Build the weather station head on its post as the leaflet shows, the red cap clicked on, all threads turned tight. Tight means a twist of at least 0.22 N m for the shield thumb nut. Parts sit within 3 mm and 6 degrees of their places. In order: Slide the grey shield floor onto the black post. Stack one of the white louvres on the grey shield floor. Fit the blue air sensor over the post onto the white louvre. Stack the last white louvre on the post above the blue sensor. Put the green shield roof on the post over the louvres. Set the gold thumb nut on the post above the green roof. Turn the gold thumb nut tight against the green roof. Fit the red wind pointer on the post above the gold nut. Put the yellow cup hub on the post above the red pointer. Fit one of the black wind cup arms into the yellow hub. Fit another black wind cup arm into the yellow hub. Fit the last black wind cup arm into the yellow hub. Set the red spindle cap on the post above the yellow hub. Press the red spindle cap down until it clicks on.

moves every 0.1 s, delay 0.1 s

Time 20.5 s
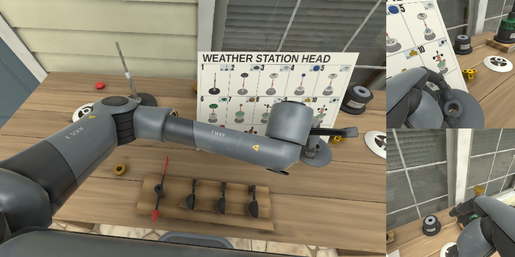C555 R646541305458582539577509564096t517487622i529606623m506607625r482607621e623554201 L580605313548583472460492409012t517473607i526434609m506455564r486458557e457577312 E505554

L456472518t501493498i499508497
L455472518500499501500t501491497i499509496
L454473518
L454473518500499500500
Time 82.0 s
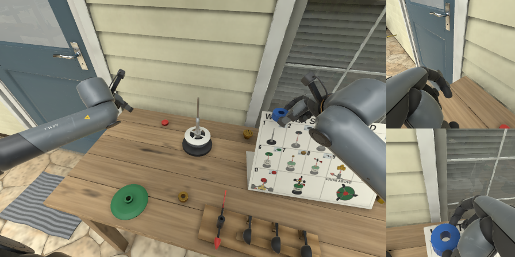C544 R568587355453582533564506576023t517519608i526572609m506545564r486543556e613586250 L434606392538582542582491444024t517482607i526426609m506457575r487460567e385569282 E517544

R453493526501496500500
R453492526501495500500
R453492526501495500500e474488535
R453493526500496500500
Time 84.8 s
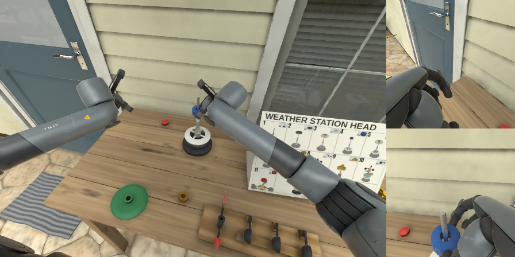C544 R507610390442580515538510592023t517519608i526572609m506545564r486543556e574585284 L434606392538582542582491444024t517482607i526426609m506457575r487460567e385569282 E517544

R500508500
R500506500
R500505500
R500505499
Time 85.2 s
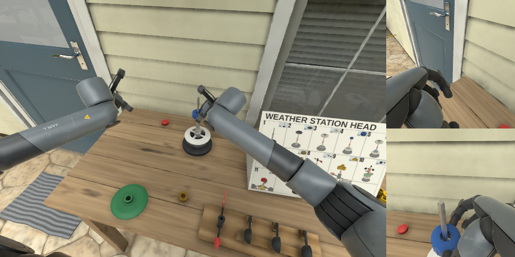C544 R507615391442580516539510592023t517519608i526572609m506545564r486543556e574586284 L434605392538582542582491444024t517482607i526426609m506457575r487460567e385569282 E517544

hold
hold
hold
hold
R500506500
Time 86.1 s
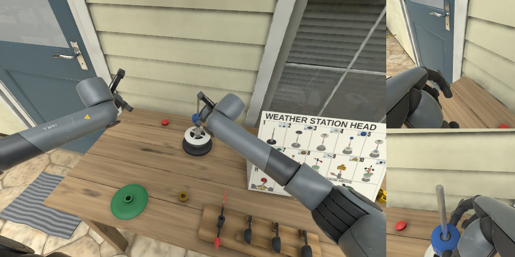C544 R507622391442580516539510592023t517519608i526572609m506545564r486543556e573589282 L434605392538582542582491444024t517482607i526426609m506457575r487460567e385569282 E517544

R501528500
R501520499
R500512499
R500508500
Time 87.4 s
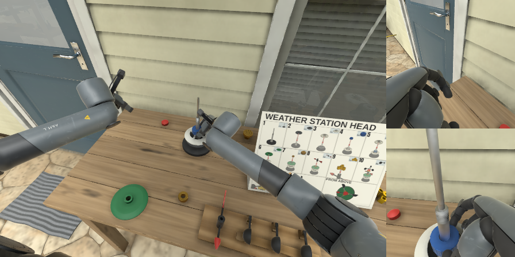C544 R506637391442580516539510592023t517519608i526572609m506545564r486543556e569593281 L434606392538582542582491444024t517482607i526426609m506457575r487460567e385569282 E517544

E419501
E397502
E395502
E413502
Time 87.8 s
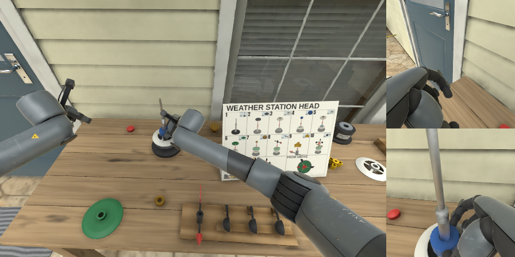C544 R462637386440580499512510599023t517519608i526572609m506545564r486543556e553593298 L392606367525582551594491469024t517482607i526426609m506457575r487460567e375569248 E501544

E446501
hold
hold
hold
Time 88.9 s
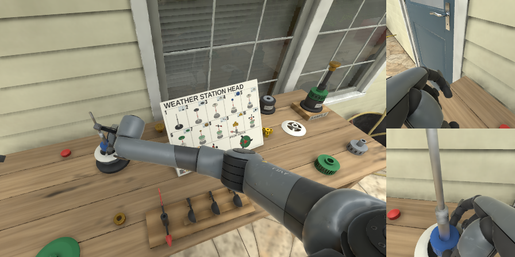C545 R416636367443580481481510598023t517519608i526572609m506545564r486543556e529593310 L355605328508582556600491499024t517482607i526426609m506457575r487460567e375569209 E483544

Rt500497500i500502500
Rt500497500i500503500
Rt500494504i501507503m500499502r500499502
Rt500494504i500508505m500500506r500498506
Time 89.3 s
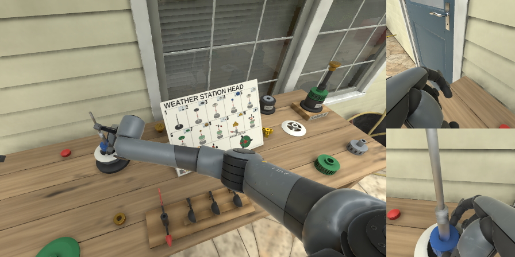C545 R416636367443580481481510598027t517516608i527575609m506545564r486543556e530593310 L355605328508582556600491499024t517482607i526426609m506457575r487460567e375569209 E483544

Rm500500506r500497506
Rt500498502m500500506r500498507
Rm500500505r500499505
Rm500499505r500500504
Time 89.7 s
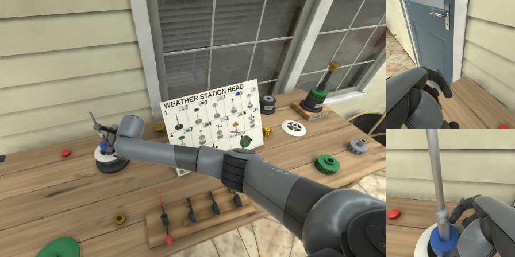C545 R416636367443580481481510598036t517511612i527582614m506544570r487540563e529593310 L355605328508582556600491499024t517482607i526426609m506457575r487460567e375569209 E483544

hold
hold
R501497500 L498499497
R505488500 L491495488500501500500
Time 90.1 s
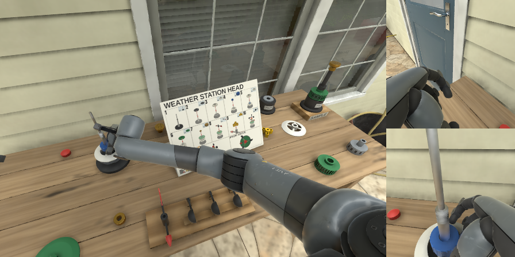C545 R416636367443580481481510598035t517511613i527582614m506543575r487540566e529593310 L355605328508582556600491499024t517482607i526426609m506457575r487460567e375569209 E483544

R511480501 L483490478500502500500
R522478502 L478485470500503500500
R532478502 L475483465500503500500
R536474499500504500500 L474482463500504500500
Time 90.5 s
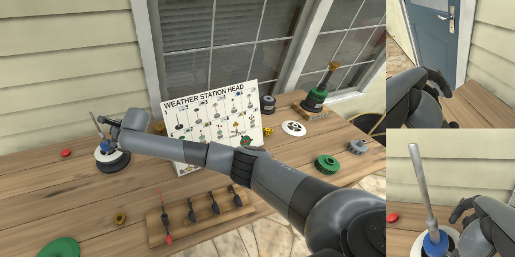C545 R423628368443580481482510598035t517511613i527582614m506543575r487540566e536593312 L347601317510582556599491495024t517482607i526426609m506457575r487460567e376562200 E483544

R535470494500507500500 L474482462500504500500
R533465488500508500500e532500502 L474482461500505500500
R533461484500508499500e530497503 L475483459500507500500
R534460484500507499500e528496501 L477483459500508500500
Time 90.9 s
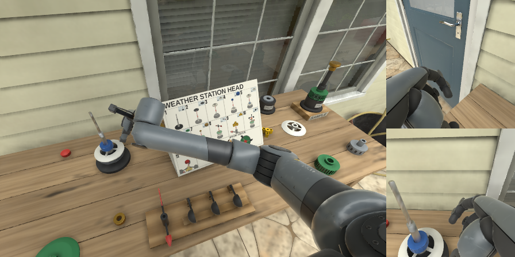C545 R436617366441580487490509599035t517511613i527582614m506543575r487540566e550594313 L337594302514582556599491489024t517482607i526426609m506457575r487460567e381563186 E483544

R536460486500506500500e527495500 L478482459500508501500
R539463490499506500500 L478482458499509501500
R542466493499506499500 L479484458499509500500
R544468497499505499500 L480484460500508500500
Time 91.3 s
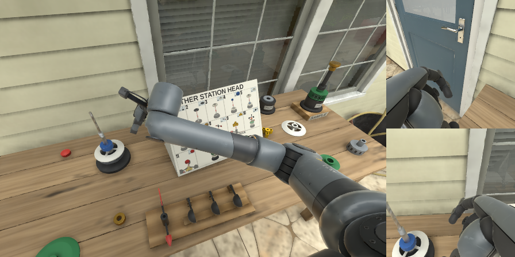C545 R455598360441580493501509600035t517511613i527582614m506543575r487540566e563592313 L326586282521582553597491475024t517482607i526426609m506457575r487460567e387567176 E483544

R546471501500505500500 L482485462500507500500
R549476505500505500500e534491493 L485487467499506500500
R550479508499505499500e534489492 L488490475499505500500
R551483512499505499500 L494495488
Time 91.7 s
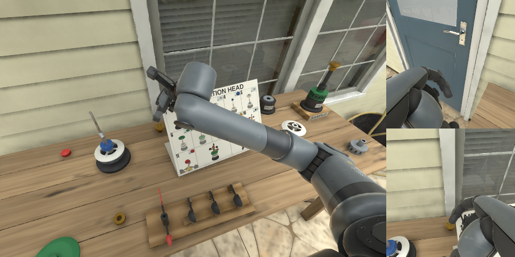C544 R473587360440580498508509599035t517511613i527582614m506543575r487540566e577589311 L320580267526582551594491467024t517482607i526426609m506457575r487460567e390569173 E483544

R551487514500505499500 L498498497
R551491516500505500500
R551494518500505500500
R551498519500505499500
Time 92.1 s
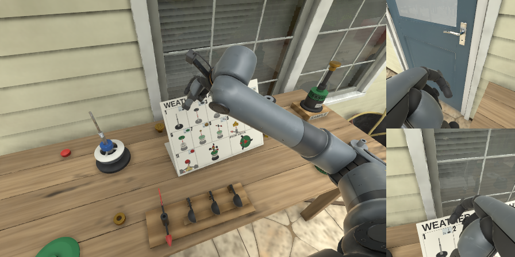C545 R498581367441580503517509598035t517511613i527582614m506543575r487540566e591586304 L318579264527582550593491465024t517482607i526426609m506457575r487460567e390569173 E483544

R551501520500506499500
R550504521500506500500
R550508521500506500500
R549511520500506499500e517497480
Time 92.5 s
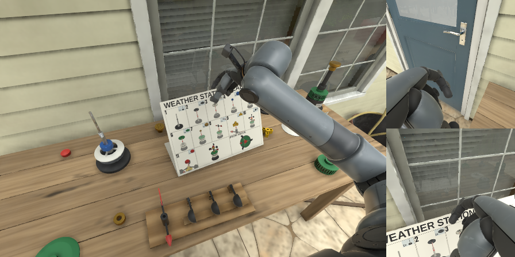C545 R517581375441581507524509597035t517511613i527582614m506543575r487540566e601585295 L318579264527582550593491465024t517482607i526426609m506457575r487460567e390569173 E483544

R549514519500507499500
R548517518500508500500
R547520517500509500500
R547522515500510499500
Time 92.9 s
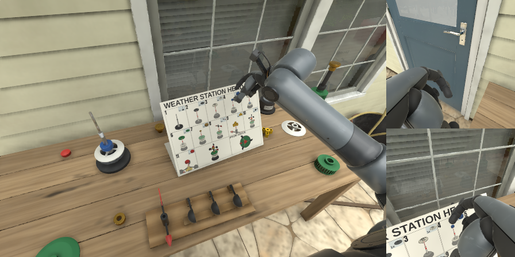C545 R541589384443581513535509593035t517511613i527582614m506543575r487540566e607585287 L318579264527582550593491465024t517482607i526426609m506457575r487460567e390569173 E483544

R547523513500510499500
R546525511500511499500
R546526510501512499500
R546528509501513500500e503507485
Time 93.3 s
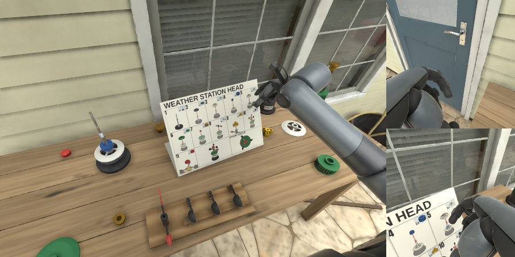C545 R562599390446581522549509586035t517511613i527582614m506543575r487540566e609588280 L318579264527582550593491465024t517482607i526426609m506457575r487460567e390569173 E483544

R545528508500514500500e502506487
R545528508500515499500
R545528508500515499500
R545528508500515500500
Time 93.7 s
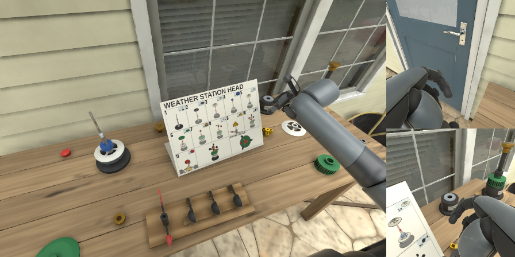C545 R582611394452582533566509574035t517511613i527582614m506543575r487540566e610591274 L318579264527582550593491465024t517482607i526426609m506457575r487460567e390569173 E483544

R545528509500516500500
R544528511500516499500
R543528512500516499500e493506507
R543528512500516499500
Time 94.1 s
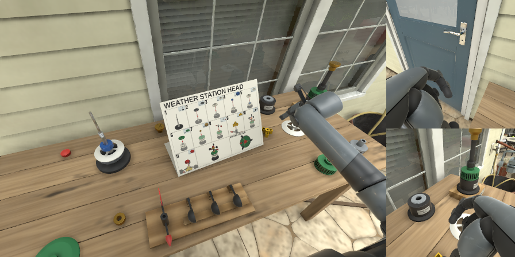C545 R602624399461582542582509557035t517511613i527582614m506543575r487540566e607595274 L318579264527582550593491465024t517482607i526426609m506457575r487460567e390569173 E483544

R543528513500517499500
R542530514501517499500
R539531514501517499500
R533531513500517500500
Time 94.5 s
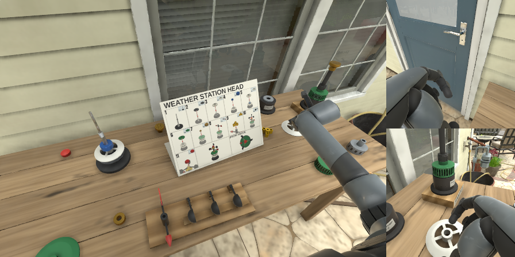C545 R621637404473582550593509535035t517511613i527582614m506543575r487540566e602598280 L318579264527582550593491465024t517482607i526426609m506457575r487460567e390569173 E483544

R525530511500516500500
R515526507500511499500
R507520504500506499500
R502510501
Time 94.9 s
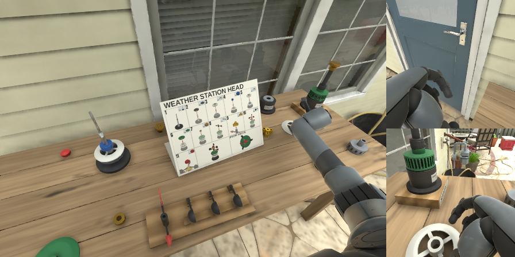C545 R631649408483582554598509517035t517511613i527582614m506543575r487540566e594599289 L318579264527582550593491465024t517482607i526426609m506457575r487460567e390569173 E483544

hold
R500499500
hold
R499501503t501503496i500496496
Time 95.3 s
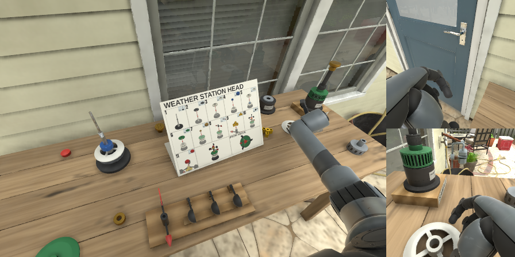C545 R631651408484582554598509516035t517511613i527582614m506543575r487540566e592600291 L318579264527582550593491465024t517482607i526426609m506457575r487460567e390569173 E483544

R497509510t501505495i500495495
R495516517501500500500i499495495
R495518515t500501500i500501500
R497514508t500502500i500498499m500500499r500500499
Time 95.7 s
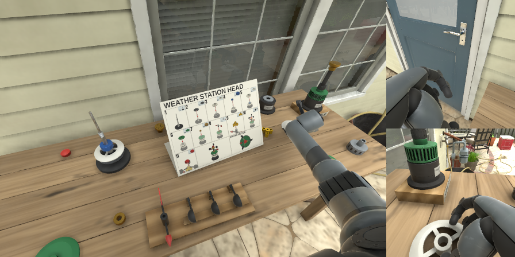C545 R629656413483582555598509516028t518515608i527577609m506543575r487540566e588598296 L318579264527582550593491465024t517482607i526426609m506457575r487460567e390569173 E483544

R499508502t499501499i500499499m500501500r500500501
Rt500504498i500496498m500500499r500500499
Rt500506498i500494499m500500497r500500497 L501500500
Rt500508499i499492499r500500497
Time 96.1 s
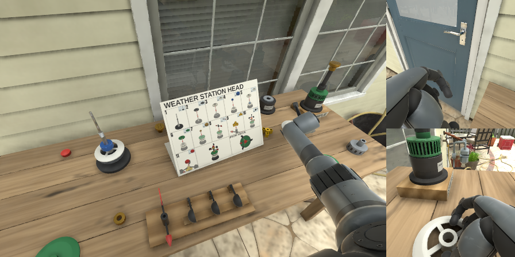C544 R629658415484582555598509516025t517518607i527575608m506544574r487540566e584597301 L318579264527582550593491465024t517482607i526426609m506457575r487460567e390569173 E483544

Rt500499500i500501501m500500501r500500501
R500500500
Rt500496501i500500501m500500503r500500503
Rt500503500i500496500
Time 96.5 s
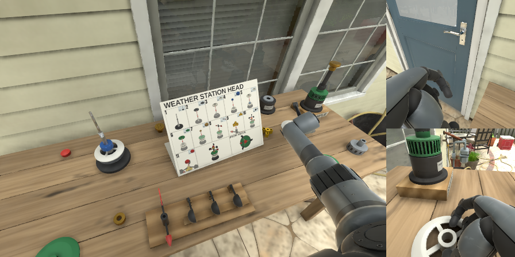C545 R629659414484582555598509516023t518519607i526574609m506544574r487540566e584597301 L318579264527582550593491465024t517482607i526426609m506457575r487460567e390569173 E483544

hold
Ri500495500
Rt500503500i500495500
Rt500503500
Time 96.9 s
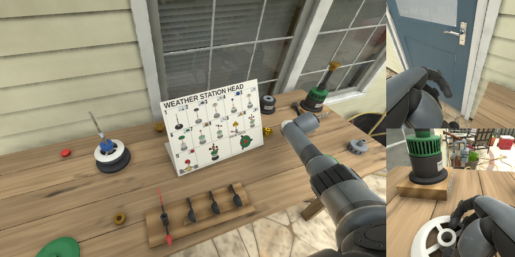C545 R629659414484582555598509516017t518522607i526568609m506544575r487540567e584597301 L318579264527582550593491465024t517482607i526426609m506457575r487460567e390569173 E483544

Ri500495500
Rt500498500i500495500
Rt500499500i500499500
Rt500504499i500498498m500500498r500500498
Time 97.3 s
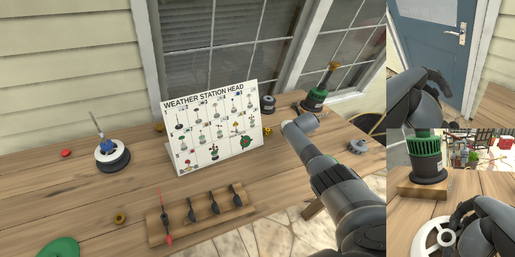C545 R629659414484582555598509516014t518524607i525564609m506544575r487540567e584597301 L318579264527582550593491465024t517482607i526426609m506457575r487460567e390569173 E483544

Rt500507499i500497498m500500497r500500497
Rt500504499i500498499
Rt500504499i500495498m500500497r500500497
Rt500503499m500500497r500500497
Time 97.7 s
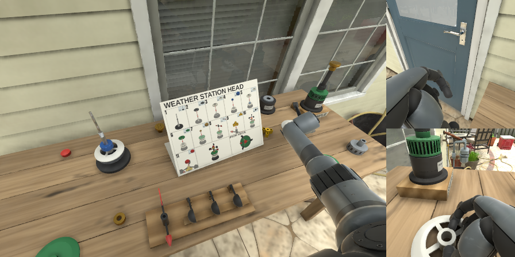C545 R629658414484582555598509516012t518525608i526565609m506544572r487540564e584597301 L318579264527582550593491465024t517482607i526426609m506457575r487460567e390569173 E483544

Rm500500497r500500497
Rm500500497r500500497
R500498500
R500495500m500500497r500501497
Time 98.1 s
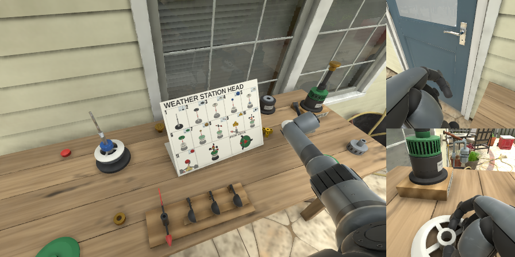C545 R629658414484582555598509516012t518525608i526565609m506544569r487540561e584597301 L318579264527582550593491465024t517482607i526426609m506457575r487460567e390569173 E483544

R500491501
R500488501
R498481498500498500500m500501498r500501499e514499490
R496473496500494500500e521499483
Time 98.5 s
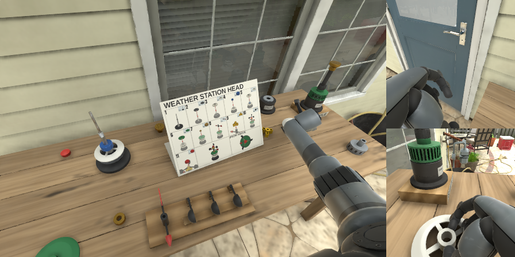C545 R629654414484582555598509516012t517525608i526565609m506544566r487541558e586597299 L318579264527582550593491465024t517482607i526426609m506457575r487460567e390569173 E483544

R490467492500489500500r500501499e526501475
R482465486500486501500t501503498m500500499
R473465480500485500500t501504498
R467465477500485500500t501505498i500493497m500500499
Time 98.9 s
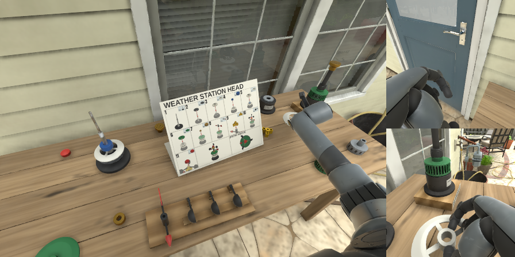C545 R623640410475582552594509532013t517526608i526565609m506545564r487542557e596598289 L318579264527582550593491465024t517482607i526426609m506457575r487460567e390569173 E483544

R464468476499485500500t501506498i499492497
R462470477499486501500t501507497e518494474
R460472478500486501500t501508497i499491496e515493478
R458473478500487501500i499490495r500501499e512494481
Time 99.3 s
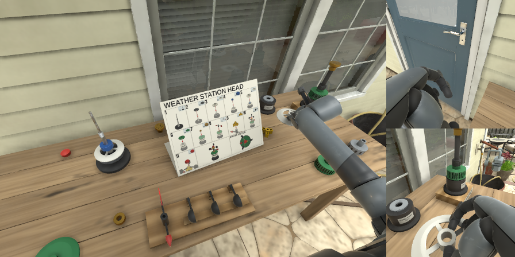C545 R607626399465582546586508551013t517526608i526565609m506545564r487542557e605597276 L318579264527582550593491465024t517482607i526426609m506457575r487460567e390569173 E483544

R457474479500488501500t502508496
R457474480500488501500
R455475481500488500500
R454477482499488500500
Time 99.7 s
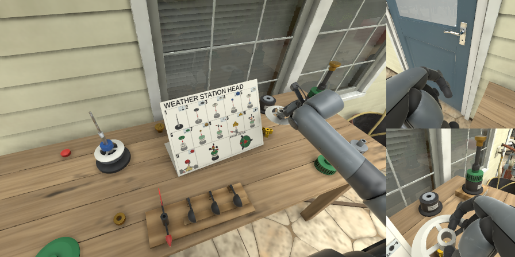C545 R591616391458582540577508564012t517526608i526565609m506545564r486543556e609595269 L318579264527582550593491465024t517482607i526426609m506457575r487460567e390569173 E483544

R454478484499488501500e504494501
R454478485500488501500e504493504
R453478485500489500500
R452479486500489500500
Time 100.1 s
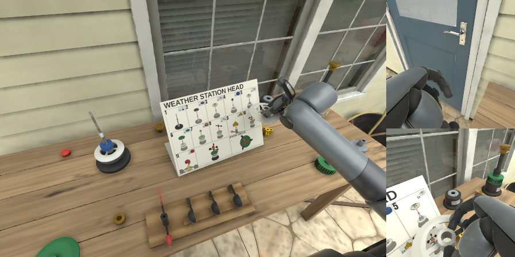C545 R568605383452582531563508577012t517526608i526565609m506545564r486543556e611593268 L318579264527582550593491465024t517482607i526426609m506457575r487460567e390569173 E483544

R451480488500489501500
R451481489500489501500
R450482489499490500500t502507497i499491496e494493523
R449482490499490500500t502506497i499492496e493492526
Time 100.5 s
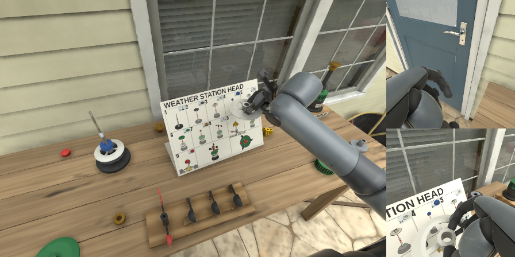C545 R546596377447582523550508586012t517526608i526565609m506545564r486543556e609592275 L318579264527582550593491465024t517482607i526426609m506457575r487460567e390569173 E483544

R450482491500490500500t502507497i499491496
R449484491500490501500t502508496i499490495
R449485492500491501500
R449485493500491500500
